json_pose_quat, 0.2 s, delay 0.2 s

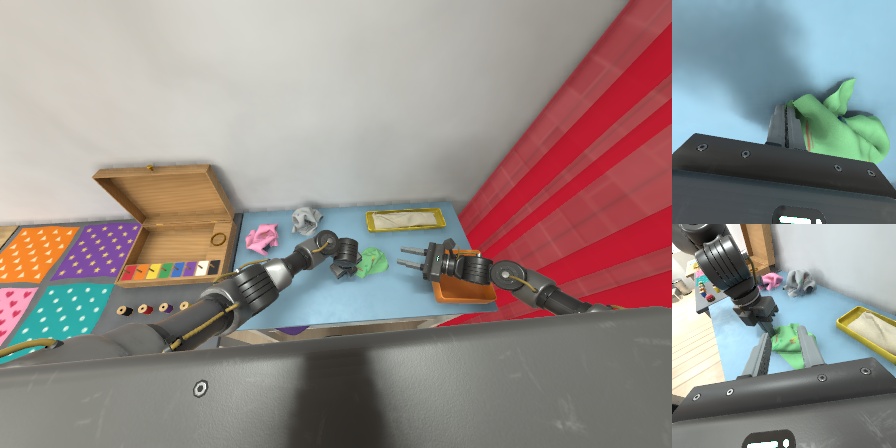R 413 -252 164, 45 82 -35, 88 -48 0, 37. L 436 -73 14, 11 -5 -99, 54 -83 10, 2. Base. Head -5 57. Camera 120 -6 839, 54 -5 -84, -9 -100 0
{"right": {"position": [0.413, -0.252, 0.164], "rotation": [0.292, -0.705, -0.419, -0.492], "gripper": 0.037}, "left": {"position": [0.436, -0.073, 0.014], "rotation": [0.040, 0.957, 0.285, 0.043], "gripper": 0.002}, "base": [0.000, 0.000, 0.000], "head": [-0.086, 0.995]}

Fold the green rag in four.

{"right": {"position": [0.414, -0.252, 0.164]}, "left": {"position": [0.436, -0.073, 0.021], "rotation": [0.043, 0.958, 0.279, 0.048], "gripper": 0.000}, "head": [-0.083, 0.996]}
